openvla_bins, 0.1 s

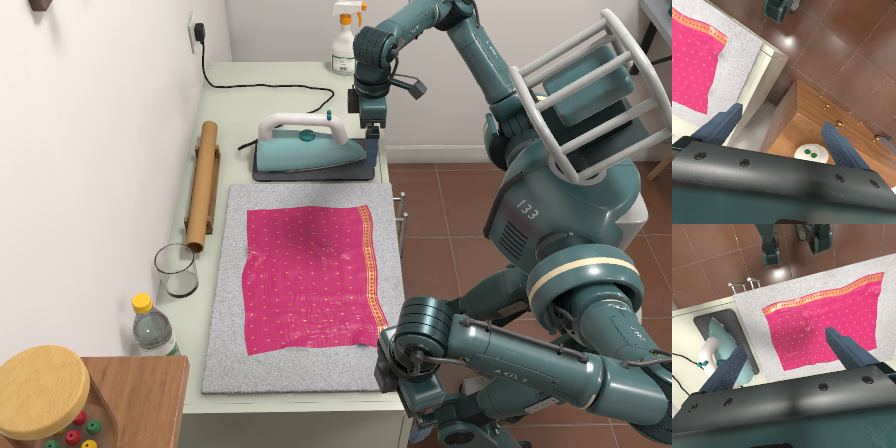R 66 -166 1221, -1 68 74, 2 74 -68, 110. L 93 251 893, -5 61 79, 34 75 -56, 110. Base. Camera 1063, 1 -68 -74

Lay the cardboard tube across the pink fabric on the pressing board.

128 128 128 128 128 128 255 136 134 129 134 123 123 255 128 128 128
